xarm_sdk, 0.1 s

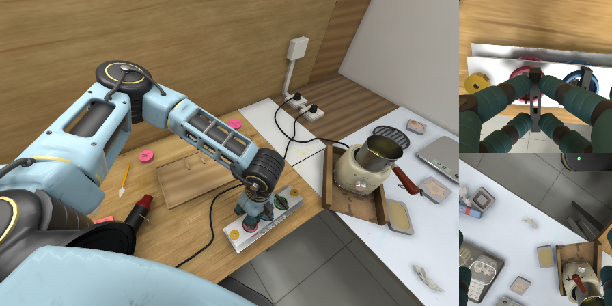R 271 -412 470, 0 0 -100, 0 100 0, 112, tips 19 -66 131, 19 66 131, -19 66 131, -19 -66 131. L 332 62 98, 0 1 -100, 89 -45 0, 4, tips 19 10 130, 19 -10 131, -19 -10 131, -19 10 131. Base. Head 26 51. Camera 120 31 628, 56 27 -78, 44 -90 0
right.set_servo_cartesian([271.0, -411.8, 469.9, 179.9, -0.1, 179.9])
right.set_gripper_position(850)
right.move_thumb(18.6, -65.9, 131.2)
right.move_index(18.6, 65.7, 131.2)
right.move_middle(-18.6, 65.7, 131.2)
right.move_ring(-18.6, -65.7, 131.2)
left.set_servo_cartesian([331.6, 62.2, 97.6, 180.0, -0.5, 63.2])
left.set_gripper_position(31)
left.move_thumb(18.5, 9.8, 130.4)
left.move_index(18.6, -10.5, 130.7)
left.move_middle(-18.6, -9.8, 131.0)
left.move_ring(-18.6, 10.4, 130.9)
base.move(0.0, 0.0, 0.0)
head.move(25.8, 51.5)

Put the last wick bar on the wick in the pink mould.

right.set_servo_cartesian([271.0, -411.8, 469.9, 180.0, -0.1, 179.9])
left.set_servo_cartesian([319.4, 58.3, 89.2, 180.4, -0.1, 59.2])
left.set_gripper_position(2)
left.move_thumb(18.5, 3.6, 128.0)
left.move_index(18.6, 1.4, 125.4)
left.move_middle(-18.6, 2.9, 125.2)
left.move_ring(-18.6, -1.7, 125.5)
